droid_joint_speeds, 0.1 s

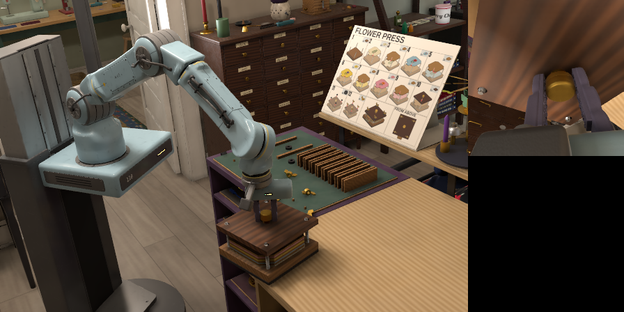R joints 18 57 0 70 -16 61 -145, 671 -202 107, 0 0 -100, 94 34 0, 27. Torso joints 568. Base. Camera 1143 -1207 788, -42 80 -42, 90 42 -10

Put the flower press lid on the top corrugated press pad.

[0.00, 0.04, 0.01, 0.00, 0.01, -0.05, 0.02, 1.00, 0.000, 0.000, 0.000, 0.00]
